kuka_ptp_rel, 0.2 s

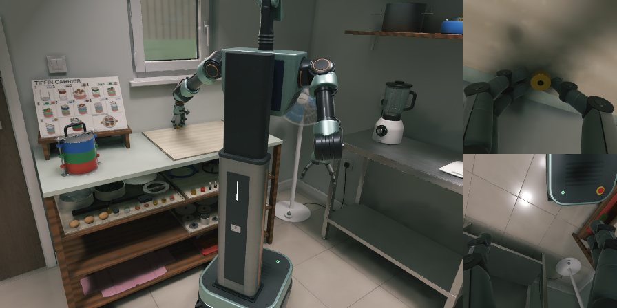R joints -50 17 139 11 -87 -77, 162 -267 794, 0 0 -100, 0 100 0, 126, tips 0 -75 146, 12 74 147, -12 74 147. L joints 24 52 43 40 -76 -44, 425 725 829, 3 15 -99, -99 17 0, 32, tips 0 24 146, 12 -25 147, -12 -24 146. Torso joints 742. Base. Camera -1240 -485 1465, 83 40 -38, 45 -89 3

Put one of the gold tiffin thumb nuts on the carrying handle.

L: PTP_REL {A1 0.05, A2 -0.01, A3 -0.07, A4 -0.02, A5 0.01, A6 -0.04}
L: GRIP(5.1)
L: SET_index({index_x 0.0, index_y 2.4, index_z 0.2})
L: SET_middle({middle_x 0.0, middle_y 2.7, middle_z 0.1})
